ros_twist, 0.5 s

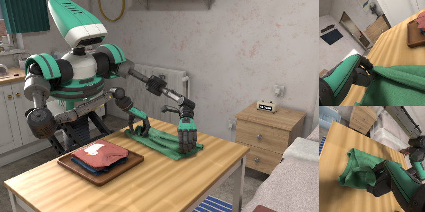R 450 26 35, 2 -12 -99, 50 86 -9, 27, tips 15 26 124, 21 67 125, 4 68 125, -13 68 121, -28 70 109. L 710 23 31, 21 -32 -92, -55 74 -38, 1, tips 16 -46 120, 21 -62 124, 5 -62 124, -13 -62 121, -28 -64 109. Base. Camera 1339 -851 604, -61 71 -33, 76 65 -2

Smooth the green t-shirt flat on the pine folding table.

right_twist: {linear: {x: -0.001, y: -0.001, z: 0.041}, angular: {x: 0.00, y: 0.00, z: 0.00}}
right_gripper: {position: 0.027}
right_thumb: {thumb_x: 0.000, thumb_y: 0.000, thumb_z: 0.000}
right_index: {index_x: 0.000, index_y: 0.000, index_z: 0.000}
right_middle: {middle_x: 0.000, middle_y: 0.000, middle_z: 0.000}
right_ring: {ring_x: 0.000, ring_y: 0.000, ring_z: 0.000}
right_little: {little_x: 0.000, little_y: 0.000, little_z: 0.000}
left_twist: {linear: {x: -0.027, y: 0.037, z: 0.100}, angular: {x: 0.16, y: 0.12, z: 0.06}}
left_gripper: {position: 0.011}
left_thumb: {thumb_x: -0.001, thumb_y: 0.012, thumb_z: 0.005}
left_index: {index_x: 0.000, index_y: -0.006, index_z: 0.003}
left_middle: {middle_x: 0.000, middle_y: -0.002, middle_z: 0.002}
left_ring: {ring_x: 0.000, ring_y: 0.005, ring_z: 0.000}
left_little: {little_x: 0.000, little_y: 0.004, little_z: 0.000}
cmd_vel: {linear: {x: 0.000, y: 0.000}, angular: {z: 0.000}}
